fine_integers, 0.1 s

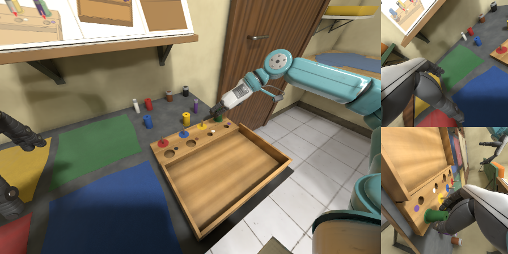R 540 -356 63, 52 5 -85, -8 100 1, 30, tips 16 21 125, 21 67 127, 4 66 126. L 461 105 187, 0 0 -100, -100 0 0, 96, tips 15 12 123, 21 -106 124, 4 -106 125. Base. Head -32 42. Camera 250 -44 359, 63 -39 -67, -53 -85 0
54020,-35590,6347,-1008,25871,361,3010,1557,2148,12480,2098,6682,12656,377,6632,12554,46100,10543,18729,22216,-22210,25,9600,1520,1198,12310,2116,-10568,12423,409,-10622,12529,0,0,0,-5581,7340

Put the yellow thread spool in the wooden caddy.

54024,-35580,6348,-1009,25870,364,5516,1557,964,12481,2098,8186,12550,377,8078,12555,46099,10543,18733,22216,-22210,26,9600,1520,1198,12310,2116,-10568,12423,409,-10622,12529,0,19,-1,-5606,7330
